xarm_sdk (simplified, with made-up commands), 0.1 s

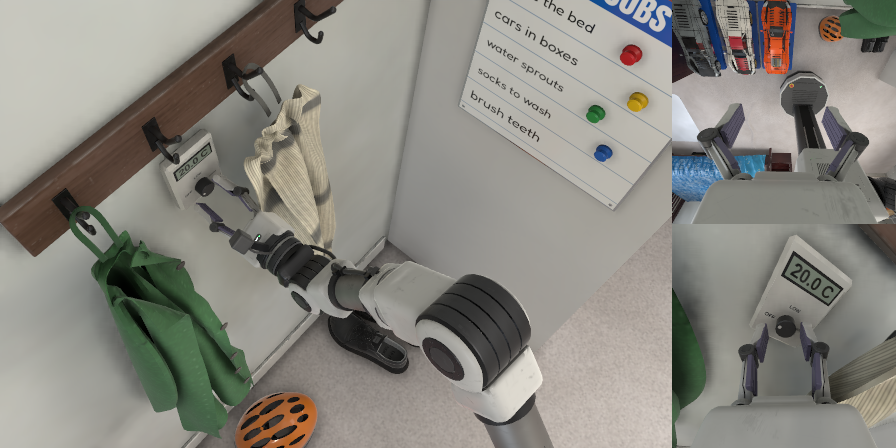R 765 -298 1221, 100 0 0, 0 -84 54, 42. L 564 247 1251, 0 0 -100, 0 -100 0, 96. Camera 300 -47 2113, 29 -34 -89, -75 -66 1
right.set_servo_cartesian([765.4, -298.2, 1220.9, 90.0, -57.5, 89.9])
right.set_gripper_position(371)
left.set_servo_cartesian([564.0, 247.5, 1250.9, -179.9, 0.2, 0.0])
left.set_gripper_position(850)

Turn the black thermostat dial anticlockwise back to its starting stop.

right.set_servo_cartesian([755.1, -290.0, 1221.1, 90.0, -58.6, 89.9])
left.set_servo_cartesian([563.7, 247.5, 1251.1, -180.0, 0.1, 0.0])
